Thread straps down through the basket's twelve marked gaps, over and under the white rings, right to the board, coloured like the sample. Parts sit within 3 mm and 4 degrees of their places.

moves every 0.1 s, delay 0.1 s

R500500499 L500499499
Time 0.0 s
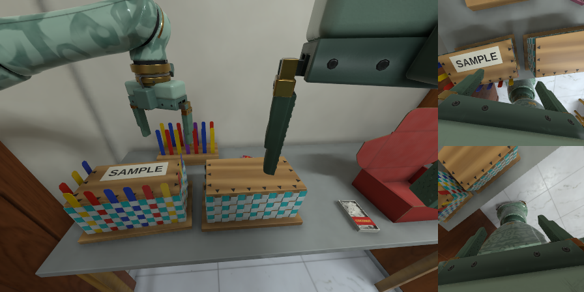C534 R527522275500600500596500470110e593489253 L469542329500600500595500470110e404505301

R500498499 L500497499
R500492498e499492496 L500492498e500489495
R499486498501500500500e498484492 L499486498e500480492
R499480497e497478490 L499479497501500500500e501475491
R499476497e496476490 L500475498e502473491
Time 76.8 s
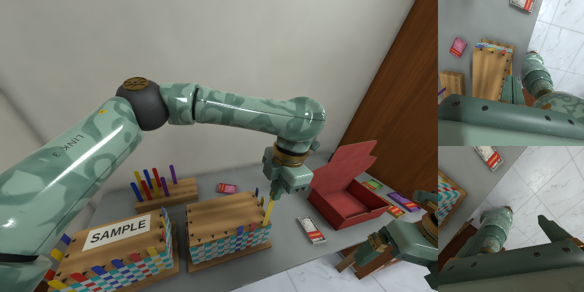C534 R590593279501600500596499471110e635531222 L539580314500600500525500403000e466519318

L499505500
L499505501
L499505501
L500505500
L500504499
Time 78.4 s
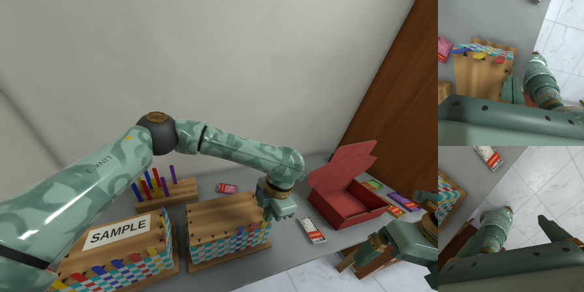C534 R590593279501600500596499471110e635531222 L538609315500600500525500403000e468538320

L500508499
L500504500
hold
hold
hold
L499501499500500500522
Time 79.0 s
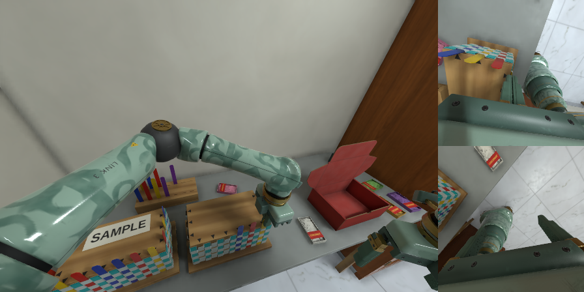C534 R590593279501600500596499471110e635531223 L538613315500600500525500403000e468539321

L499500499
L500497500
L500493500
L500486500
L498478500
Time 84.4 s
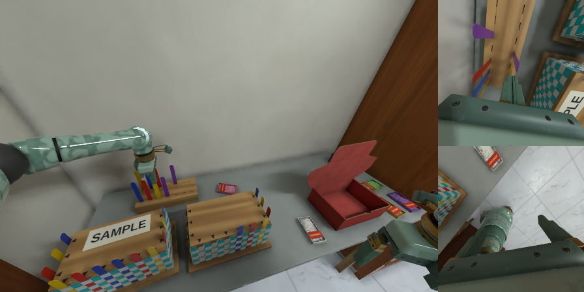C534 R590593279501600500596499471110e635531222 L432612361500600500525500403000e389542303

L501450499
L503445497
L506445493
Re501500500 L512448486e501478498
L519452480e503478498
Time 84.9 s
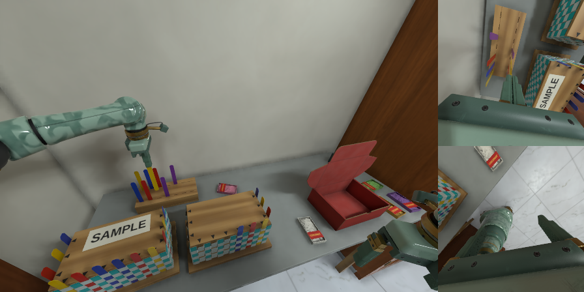C534 R590593279501600500596499471110e635532223 L434585359500600501525501403000e388532302

R500500499 L527460472e503481499
L532469466e503484499
L535476463e505482500
L536482461
L538488459
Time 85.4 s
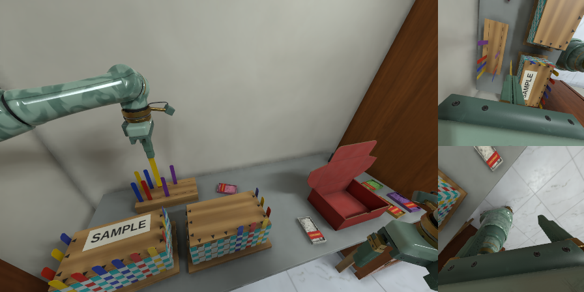C534 R590593279501600500596499471110e635532223 L449568342500600501525501403000e391522302

L539493458
L539497458499500499500
L539499457
L539500457
L539501458
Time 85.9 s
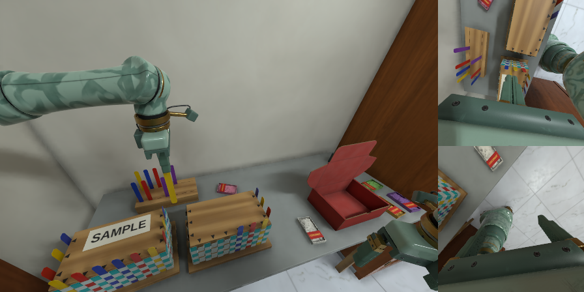C534 R590593279501600500596499471110e635532223 L470565320500600501525501403000e400514306

L538505459
L535511461
L526521471
L516528482
L508525491
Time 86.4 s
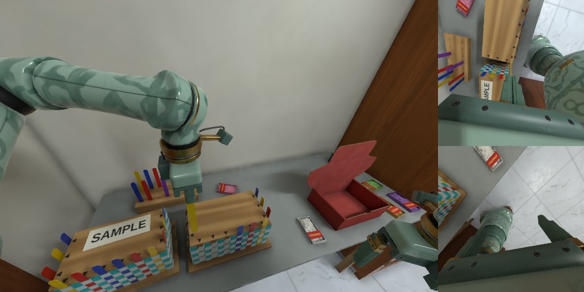C534 R590593279501600500596499471110e635532223 L486572303499600501525501403000e416511314

L502518496
L500511499
L500506499
hold
hold
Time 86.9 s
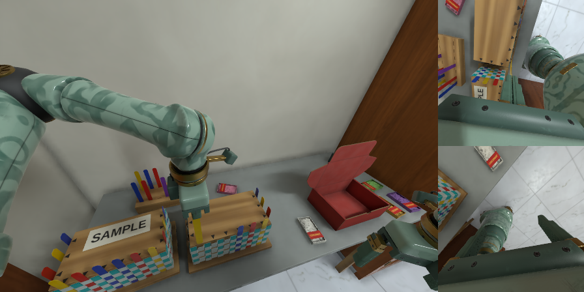C534 R590593279501600500596499471110e635532223 L488579301500600500525500403000e417514315

hold
L499501500
L499502501
L500504500
L500505500
L500505500
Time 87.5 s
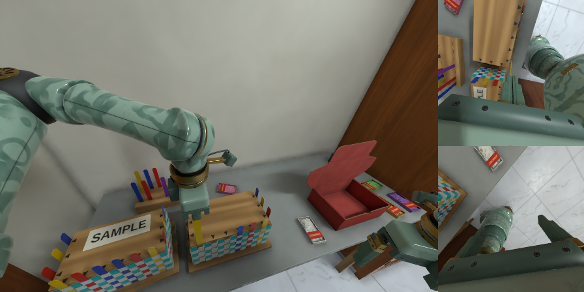C534 R590593279501600500596499471110e635532223 L488581301500600500525500403000e417515316

L499505500
L499505500
L500505501
L500505500
L500504500
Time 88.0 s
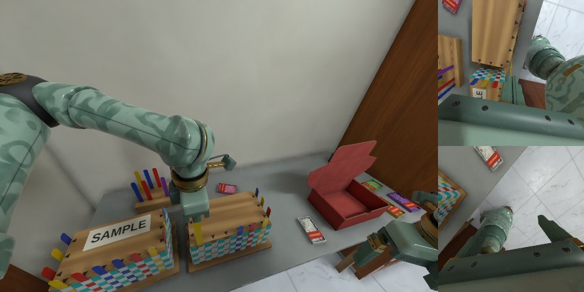C534 R590593279501600500596499471110e635532223 L487584302500600500525500403000e417517316

L500502500
hold
hold
L500511499
L500524499
L499537500
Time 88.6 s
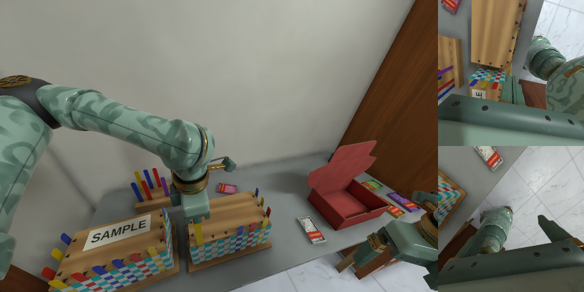C534 R590593279501600500596499471110e635532223 L488588302500600500525500403000e418520318

L499545500
L500545499
L500540499
L500528499
L499517499
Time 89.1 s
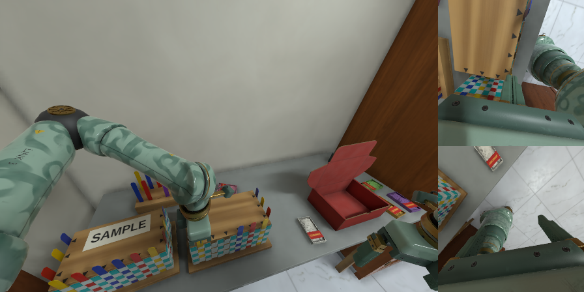C534 R590593279501600500596499471110e635532223 L487610302500600500525500403000e421535321

L500509499
L500504499
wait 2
L500500499500500500522
L500499499
L500497499
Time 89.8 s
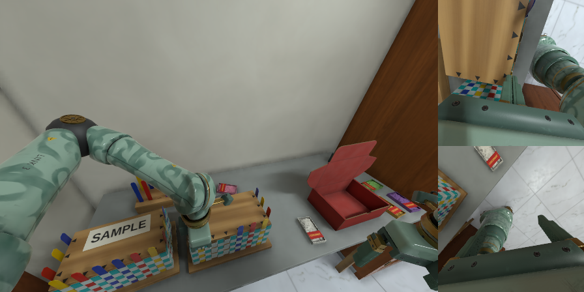C534 R590593279501600500596499471110e635532223 L488613302500600500525500403000e421537322

L500494500
L499485500
L498476501
L493468509
L485466519
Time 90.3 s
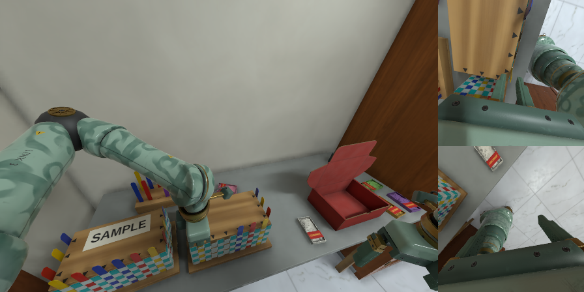C534 R590593279501600500596499471110e635532223 L486603303500600500525500403022e418530320

L475475531
L468487540
L465496544
L465499544
L464500544
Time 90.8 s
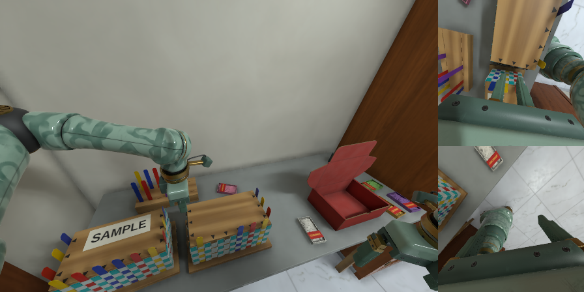C534 R590593279501600500596499471110e635532222 L470596324501600500525500403022e399530311

L464501545
L464501545
L464501545
L464501545
L464501545
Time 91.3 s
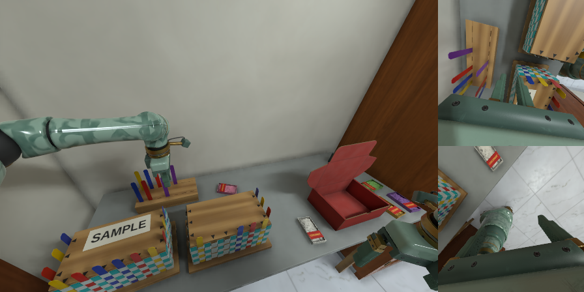C534 R590593279501600500596499471110e635532223 L451596348501600500525499403022e392534306

L464501545
L464501545
L464503545
L466507543
L474516533
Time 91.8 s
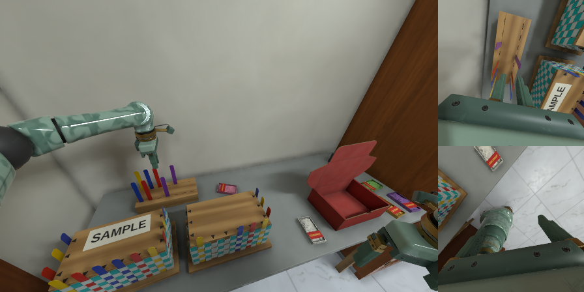C534 R590593279501600500596499471110e635532223 L433597371501600499525499403022e396537309

L483523522
L491521511
L498514504
L500507501
L500503499500500501500
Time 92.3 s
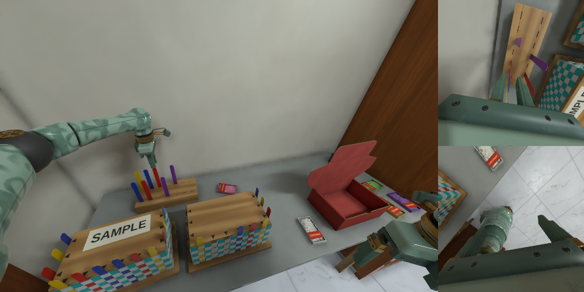C534 R590593279501600500596499471110e635532223 L428606378501600500525500403022e399541311

L500502499
hold
hold
hold
L500505499
L500512499
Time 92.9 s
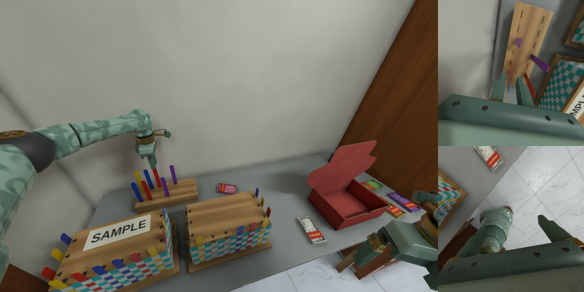C534 R590593279501600500596499471110e635532223 L428607378500600500525500403022e399542311

L500517500500499500500
L500517500
L500513500
L499508499
L500503499
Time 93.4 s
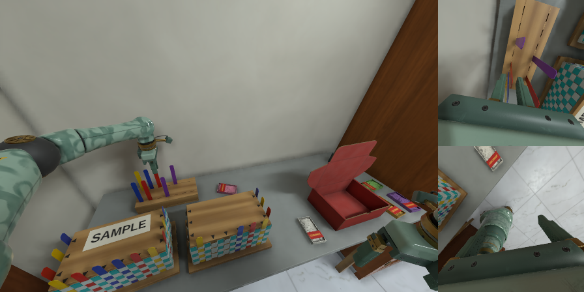C534 R590593279501600500596499471110e635532223 L428615377500600500526500403022e400545312

hold
hold
L500499500500500500478
hold
hold
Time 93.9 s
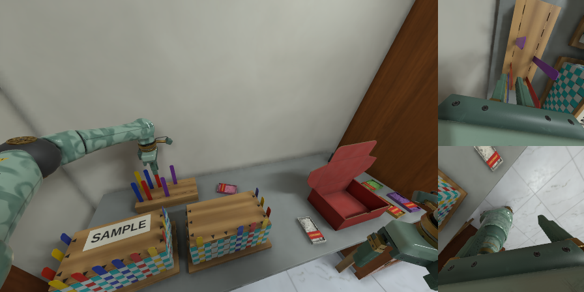C534 R590593279501600500596499471110e635532223 L428615377500600500526500403000e400545312

hold
L500500499
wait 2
L500488499e499492500
L500475500e497487498
L500460500e497481498
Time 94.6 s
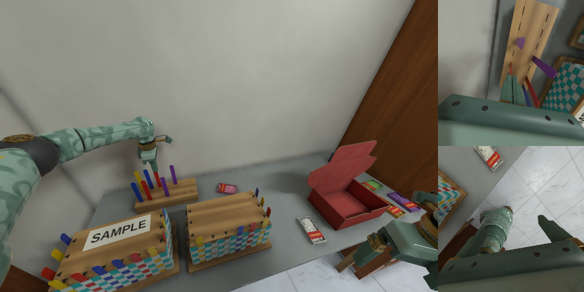C534 R590593279501600500596499471110e635532222 L428610377500600500526500404000e399542311

L500450499
L500444499
L500444499
L504445496
L510449490
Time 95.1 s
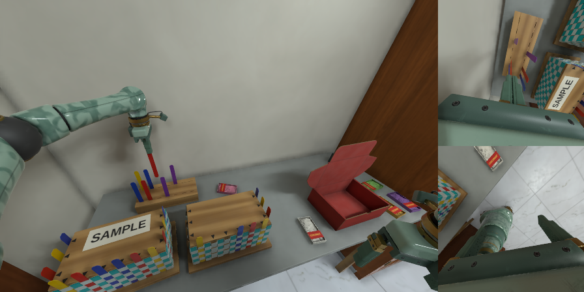C534 R590593279501600500596499471110e635532222 L429581377500600500526500403000e399531310

L519461480
L527475471
L533488465
L537496461
L539500459e497491495
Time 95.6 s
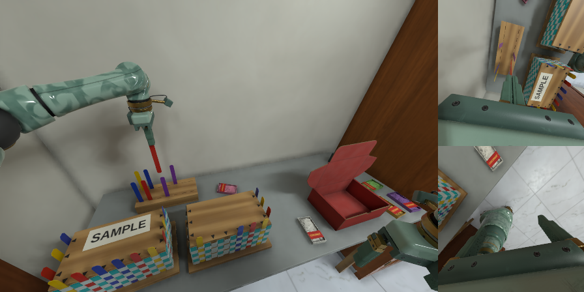C534 R590593279501600500596499471110e635532223 L443569361499600501526501403000e396524307

L540501458
L540500458499501499500
L540501458
L540501458
L540500458
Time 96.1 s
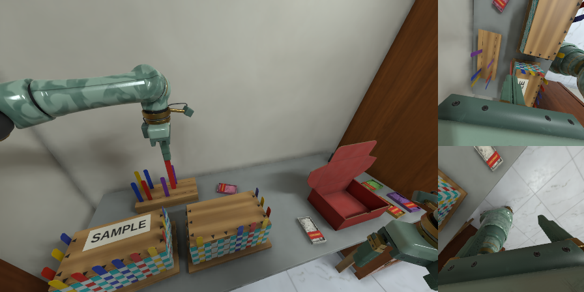C534 R590593279501600500596499471110e635532223 L464569339499600500525501403000e399519307

L540500458
L540500458
L540500458
L540500458
L540501459
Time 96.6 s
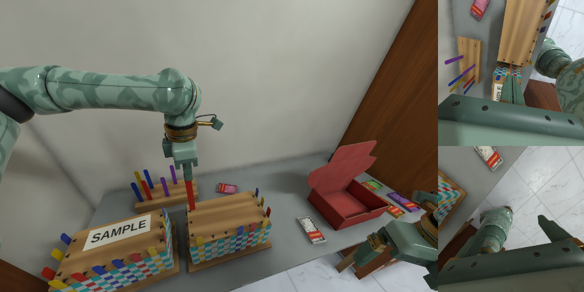C534 R590593279501600500596499471110e635532223 L485569317499600500525500403000e413511312

L538503461
L529511469
L519519479
L509520490
L503516496
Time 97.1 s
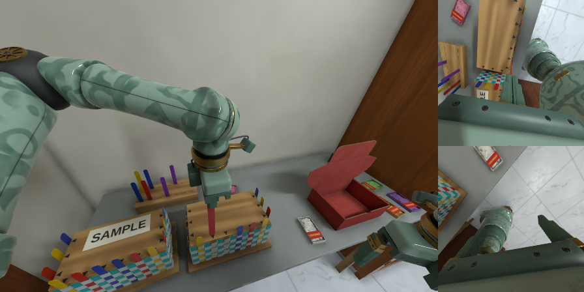C534 R590593279501600500596499471110e635532223 L497576304499600500525500403000e427509316

L500510499
L500506499
hold
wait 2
L500501500
L499503500
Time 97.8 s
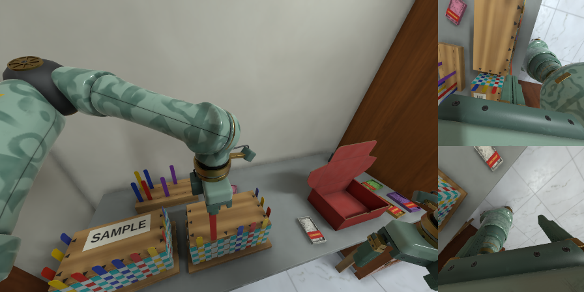C534 R590593279501600500596499471110e635532223 L498579304500600500525500403000e428511317

L499504500
L500505500
L500505500
L500505500
L499505501
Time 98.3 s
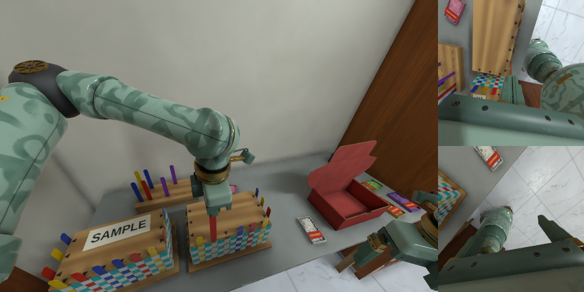C534 R590593279501600500596499471110e635532223 L498582304500600500525500403000e428513318

L499505500
L500505500
L500504499
hold
hold
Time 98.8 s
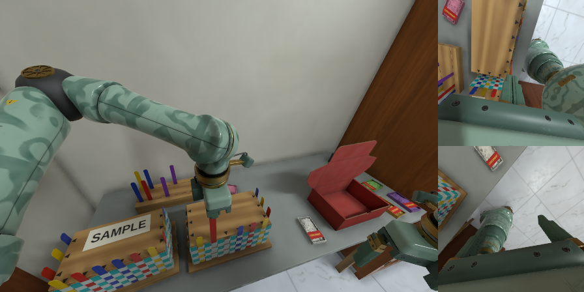C534 R590593279501600500596499471110e635532223 L498584304500600499525500403000e428514319

L500500500
hold
L500505500
L500515500
L499528499
L499540499
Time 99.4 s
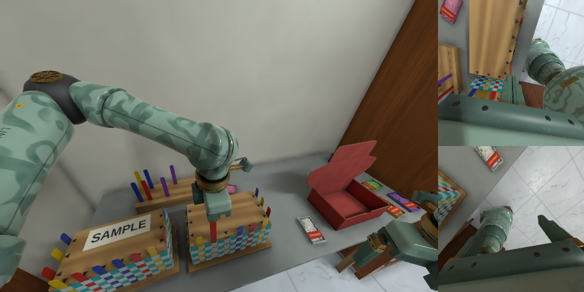C534 R590593279501600500596499471110e635532223 L498591304500600500525500403000e429518320

L500546500
L500544500
L500536499
L500524499
L500513499
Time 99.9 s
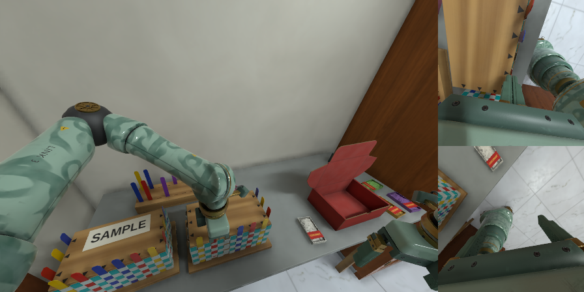C534 R590593279501600500596499471110e635532222 L498612304500600499525500403000e432532323

L499506500
L499503500
hold
hold
L500501500500500500522
hold
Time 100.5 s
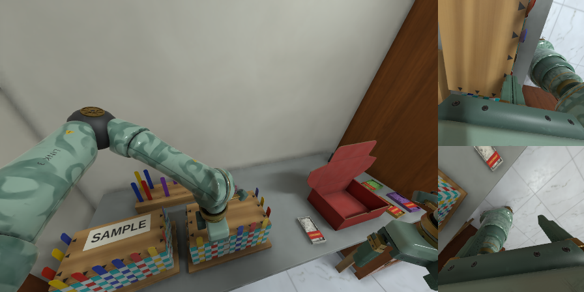C534 R590593279501600500596499471110e635532223 L498613305500600500525500403000e432533324

L499499500
L499494500
L500485499
L499476500
L493469505
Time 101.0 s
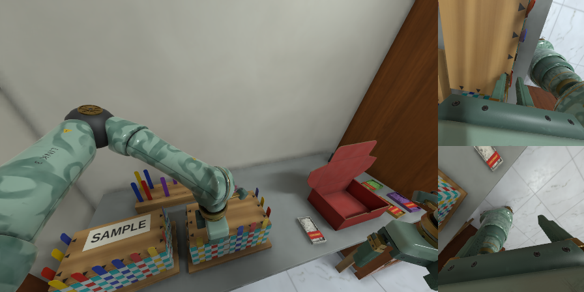C534 R590593279501600500596499471110e635532223 L498609304500600500525500403022e431529323

L484468511
L472479519
L463492527
L457498531
L455500532
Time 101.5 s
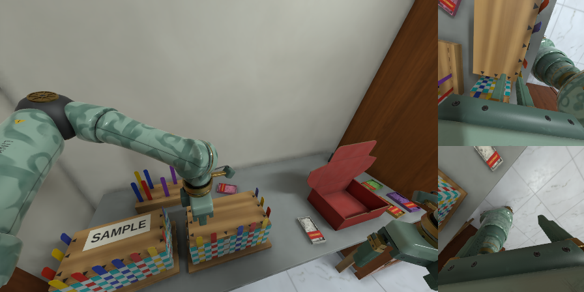C534 R590593279500600500596500471110e635532223 L484598314500600500525499403022e411526316

L454500532
L454500532
L454500533
L454501533
L454501533
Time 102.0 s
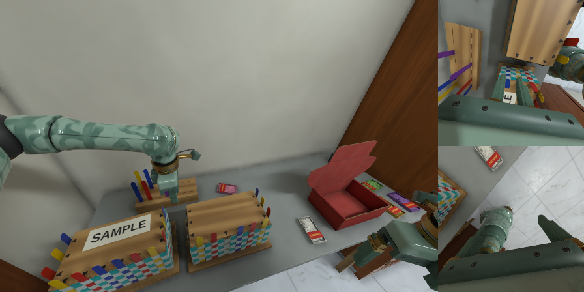C534 R590593279500600500596500471110e635532223 L460598332501600499525499403022e391532305

L454500533
L454500533
L454501533501499501500
L455501533
L457503531
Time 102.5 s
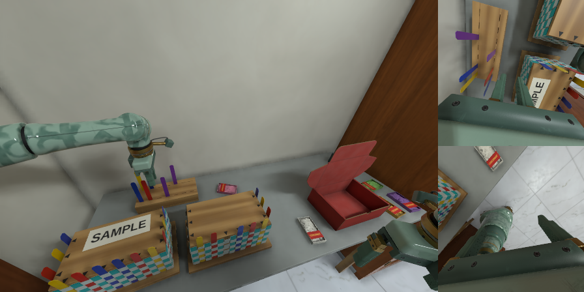C534 R590593279501600500596499471110e635532223 L436598349501600500526499403022e384536298

L467511523
L479518515
L490517508
L497512503
L500506500
